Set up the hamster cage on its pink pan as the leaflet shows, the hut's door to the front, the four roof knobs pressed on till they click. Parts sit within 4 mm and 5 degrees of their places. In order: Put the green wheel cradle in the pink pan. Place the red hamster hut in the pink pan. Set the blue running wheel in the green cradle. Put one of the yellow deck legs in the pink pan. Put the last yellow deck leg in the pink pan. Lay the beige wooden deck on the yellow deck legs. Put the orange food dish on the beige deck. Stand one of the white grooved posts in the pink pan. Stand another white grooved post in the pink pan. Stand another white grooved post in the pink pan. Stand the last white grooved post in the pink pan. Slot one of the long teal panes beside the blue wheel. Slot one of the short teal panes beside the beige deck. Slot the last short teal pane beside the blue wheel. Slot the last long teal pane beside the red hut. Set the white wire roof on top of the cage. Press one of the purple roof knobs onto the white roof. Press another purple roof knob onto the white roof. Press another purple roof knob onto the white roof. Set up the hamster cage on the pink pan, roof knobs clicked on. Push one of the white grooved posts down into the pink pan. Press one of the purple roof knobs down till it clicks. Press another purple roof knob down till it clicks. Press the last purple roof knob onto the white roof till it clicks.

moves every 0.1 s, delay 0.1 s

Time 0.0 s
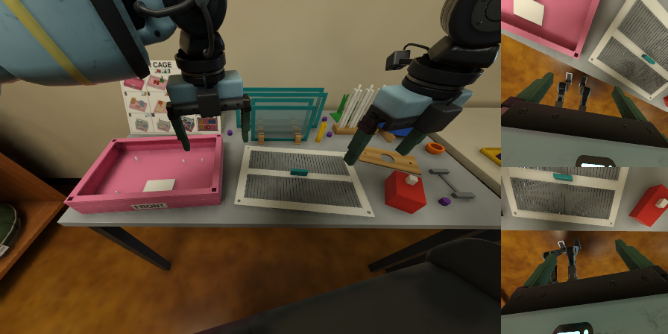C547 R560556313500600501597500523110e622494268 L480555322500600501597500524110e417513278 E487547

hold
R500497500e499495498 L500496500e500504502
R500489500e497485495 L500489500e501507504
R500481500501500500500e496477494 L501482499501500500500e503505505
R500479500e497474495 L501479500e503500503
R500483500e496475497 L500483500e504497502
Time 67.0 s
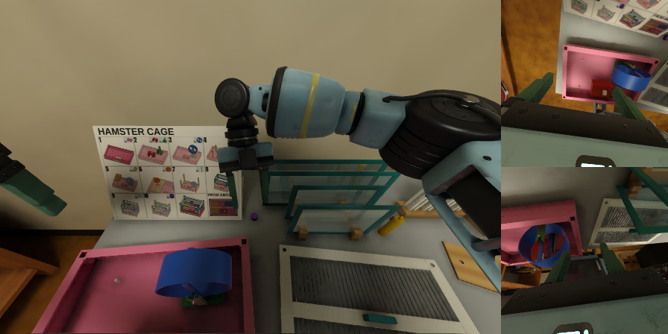C545 R504580307512584447597500523057e565531301 L416550284500600500600500500110e358528245 E500545

R548500528508494502500e534485494
R548499528508493502500e535492493
R548500527508493502500e533497493
R548499528507494502500e532496491
R548499528507494502500e530496490
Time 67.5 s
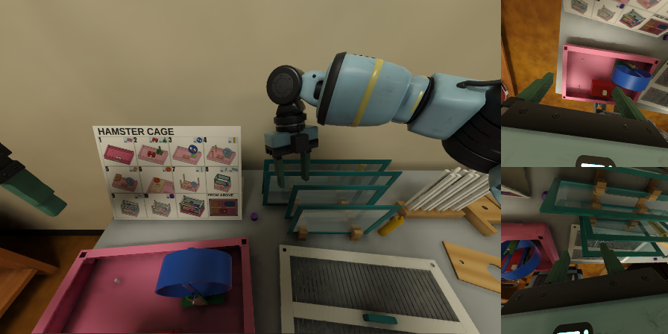C545 R531580323514591462594500535057e584527297 L416550284500600500600500500110e358528245 E500545

R547500528508494503500e530498489
R547500527508494503500e529501489
R548498528508494503500e526500489
R547500528507493503500e522499489
R547500528507493504500
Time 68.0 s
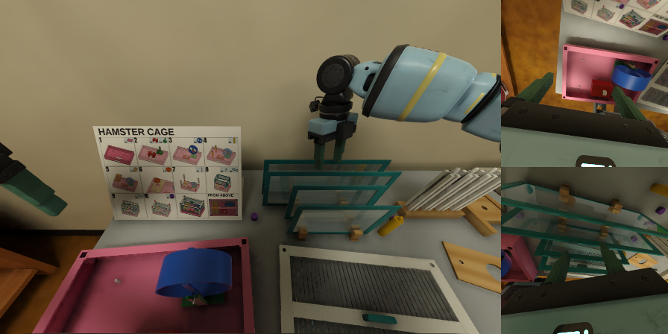C545 R557579338512596477589500546057e599526291 L416550284500600500600500500110e358528245 E500545

R547498529508494504500
R547499528508494504500
R547500528507494504500
R547500528507494504500e510503494
R546502528507494504500e507503495
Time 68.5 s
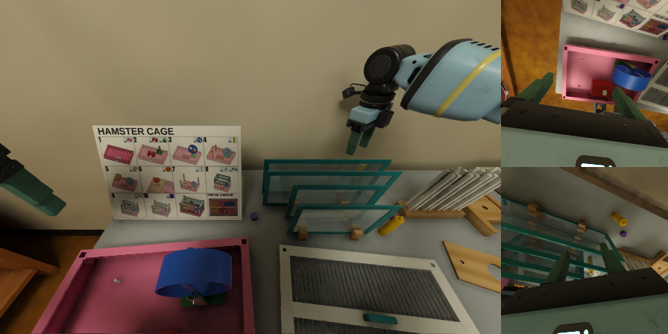C545 R583579353506599491583500556057e607529286 L416550284500600500600500500110e358528245 E500545

R544508527507494504500e504506499
R539522524506494504500e501516502
R530533519505496503500
R517539511503498501500
R507535505
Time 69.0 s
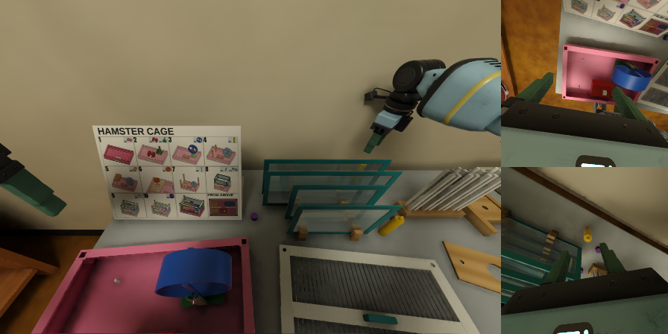C545 R602591364500600500578500563057e608537287 L416550284500600500600500500110e358528245 E500545

R501527501501499500500
R499516501
R499507500
hold
hold
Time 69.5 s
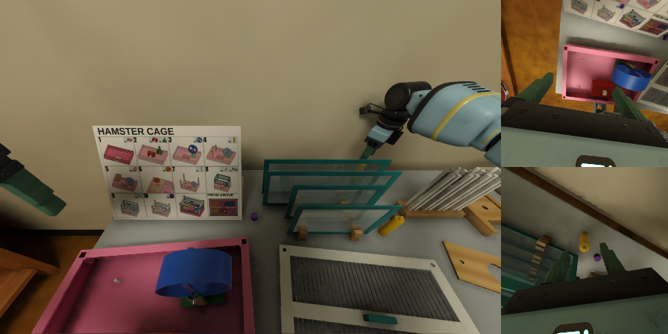C545 R603599364500600501577499564057e609541287 L416550284500600500600500500110e358528245 E500545

R501509499
R501519498499501500500
R501528498
R500530500500500500500
R500525500
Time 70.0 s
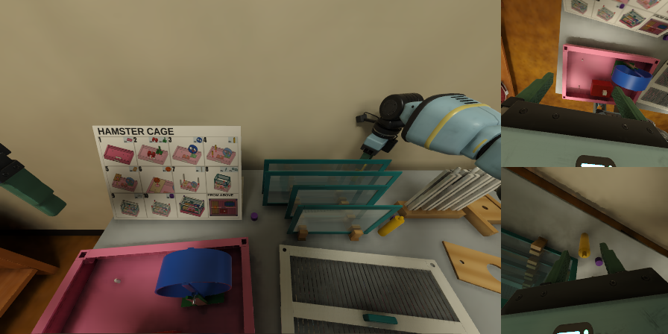C545 R603610364500600500577500563057e608546287 L416550284500600500600500500110e358528245 E500545

R500517500e498505501
R500508500
hold
R500500500
R500500500500500500460
R500500500500500500460
R500500500500500500460
hold
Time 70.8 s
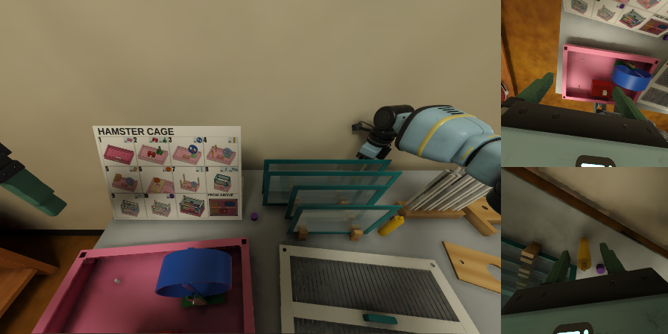C545 R603615364500600500577500563057e607548288 L416550284500600500600500500110e358528245 E500545

hold
R500500500500500500460
R500500500500500500461
hold
hold
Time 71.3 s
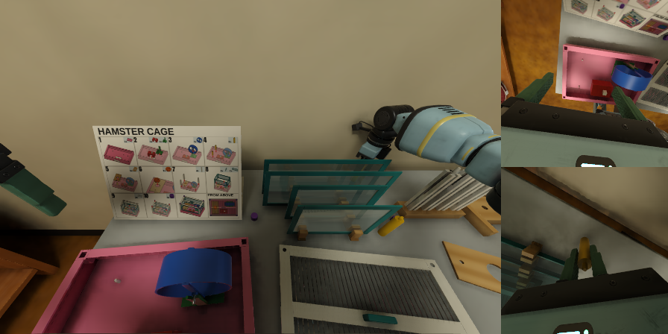C545 R603615364500600500577499563021e607548288 L416550284500600500600500500110e358528245 E500545

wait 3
R500492500
R500482500
R500469500
R500460500
R500453500
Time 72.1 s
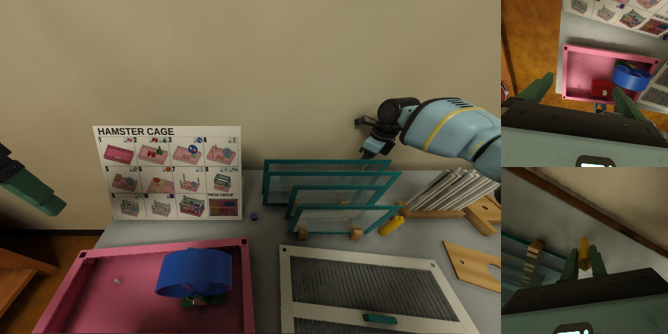C545 R603605364500600500577499563021e609542287 L416550284500600500600500500110e358528245 E500545

R500451500e499477499
R500450500e496475501
R500449500e493475503
R500451500e491477502
R500454500
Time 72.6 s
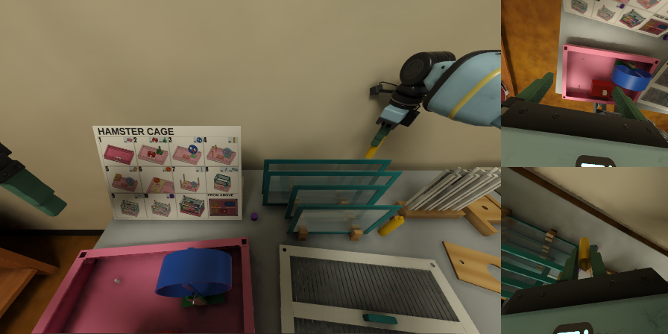C545 R603578364500600500577500563021e606529287 L416550284500600500600500500110e358528245 E500545

R500464500
R500476501
R500489501
R500497500
R500500500
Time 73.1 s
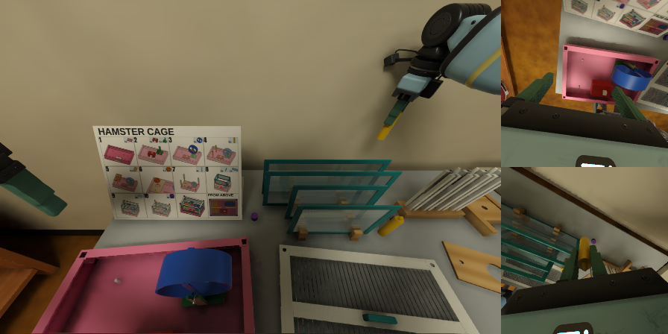C545 R603564364500600500577500563021e603524288 L416550284500600500600500500110e358528245 E500545

hold
hold
R500500500 B494502500
B483506500
B471511500
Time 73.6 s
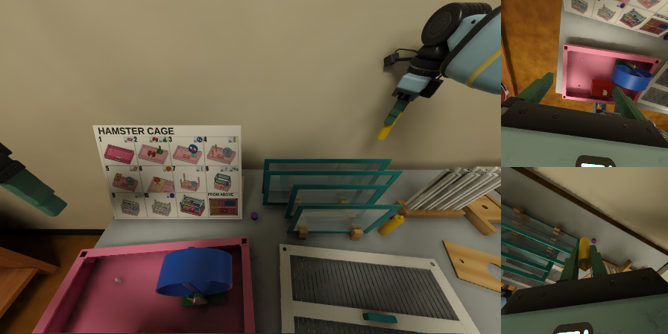C545 R603564364500600500577500563021e602524287 L416550284500600500600500500110e357528244 E500545

B460515500
B452519499
B446521499
B443522500
B442522500
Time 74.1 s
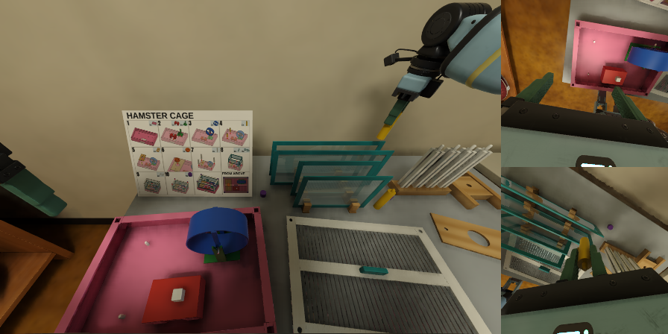C545 R603564364500600500577500563021e603524288 L416550284500600500600500500110e358528245 E500545

B443521499
B447520499
B454517500
B463514500
B474510500
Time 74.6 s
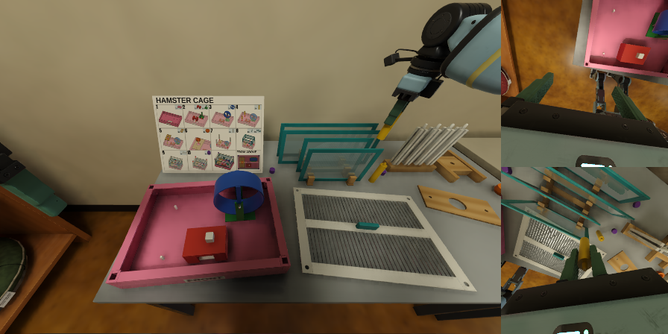C545 R603563364500600501577500563021e603525289 L416550284500600501600500500110e358529246 E500545

B485506500
B495503500
B498505500
B497511500
B494518500
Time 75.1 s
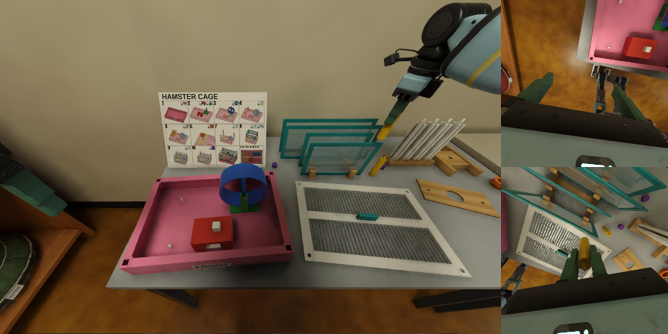C545 R603564364500600500577500563021e602524288 L416550284500600500600500500110e357528245 E500545

B491524500
B489529500
B489532500
B488533500
B488534500
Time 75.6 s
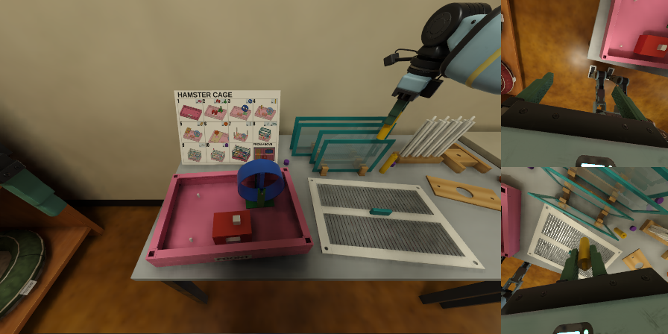C545 R603564364500600500577500563021e603524288 L416550284500600500600500500110e358528245 E500545

B489533501
B490530501
B491527500
B492522500
B494516500
